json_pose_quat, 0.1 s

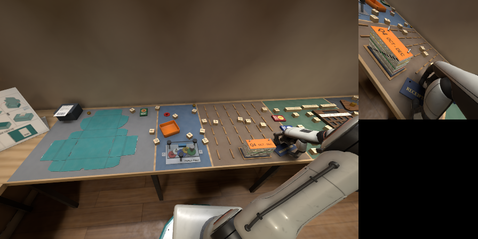R 482 -431 771, -1 0 -100, 91 42 0, 28, tips 23 32 158, 23 101 158, 9 62 92, -14 58 82, -31 58 74. Base. Camera 23 157 1433, 72 3 -69, 3 -100 0
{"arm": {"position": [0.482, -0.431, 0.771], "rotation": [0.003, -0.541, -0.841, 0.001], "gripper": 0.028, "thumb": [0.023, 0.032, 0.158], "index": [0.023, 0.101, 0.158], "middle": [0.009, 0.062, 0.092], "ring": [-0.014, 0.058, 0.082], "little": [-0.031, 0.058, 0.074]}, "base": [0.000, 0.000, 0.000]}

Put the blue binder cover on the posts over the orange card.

{"arm": {"position": [0.482, -0.430, 0.777], "rotation": [0.002, -0.541, -0.841, 0.000], "gripper": 0.014, "thumb": [0.023, 0.039, 0.155], "index": [0.024, 0.094, 0.155], "middle": [0.009, 0.064, 0.090], "ring": [-0.015, 0.060, 0.080], "little": [-0.031, 0.059, 0.072]}}
